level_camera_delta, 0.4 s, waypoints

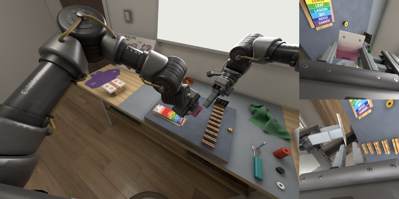R 256 373 356, -56 72 -42, 57 70 44, 18. L 196 394 358, 54 74 40, 59 -67 45, 57. Base. Camera 1351, 0 69 72, 100 0 0

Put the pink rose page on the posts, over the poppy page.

R599517561531483471500 L443530542472484528496 B500500500
